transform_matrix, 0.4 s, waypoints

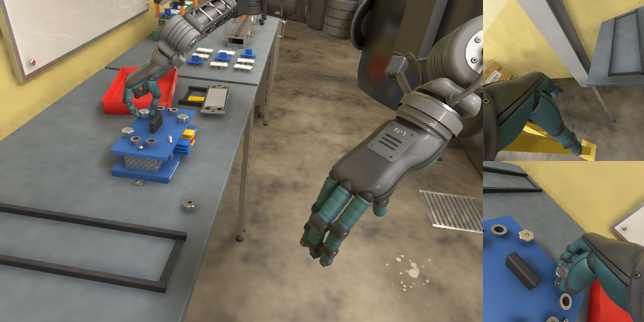R 525 -436 85, -1 0 -100, 90 -43 -1, 21, tips 15 29 124, 24 65 125, 6 65 125, -10 43 55. L 496 234 229, 0 0 -100, -100 0 0, 96, tips 15 12 123, 21 -106 124, 4 -106 125, -12 -107 122. Base. Camera 792 433 533, -46 -69 -56, -85 53 5
right matrix: 0.426 0.905 -0.012 0.525 0.905 -0.426 0.001 -0.436 -0.004 -0.011 -1.000 0.085; gripper: 0.021; thumb: 0.015 0.029 0.124; index: 0.024 0.065 0.125; middle: 0.006 0.065 0.125; ring: -0.010 0.043 0.055
left matrix: 0.000 -1.000 -0.001 0.496 -1.000 0.000 -0.002 0.234 0.002 0.001 -1.000 0.229; gripper: 0.096; thumb: 0.015 0.012 0.123; index: 0.021 -0.106 0.124; middle: 0.004 -0.106 0.125; ring: -0.012 -0.107 0.122
base: 0.000 0.000 0.000

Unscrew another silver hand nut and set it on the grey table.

right matrix: -0.218 0.976 -0.005 0.526 0.976 0.219 0.011 -0.435 0.012 -0.002 -1.000 0.087; gripper: 0.006; thumb: 0.018 0.056 0.113; index: 0.021 0.051 0.121; middle: 0.006 0.051 0.119
left matrix: 0.000 -1.000 0.000 0.496 -1.000 0.000 0.000 0.235 0.000 0.000 -1.000 0.229
